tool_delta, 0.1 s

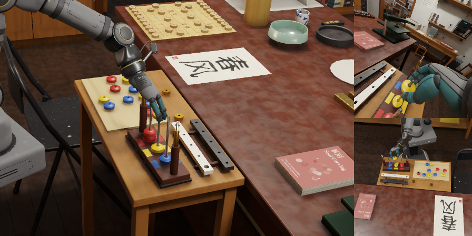R 2 797 1300, 30 94 13, 39 0 -92, 28, tips 13 19 105, 20 60 106, 5 59 105. Base. Camera 944, 3 53 85, 100 -6 0

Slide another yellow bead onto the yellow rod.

R485500542500500500497t501502500i499498500m501499500 B500500500
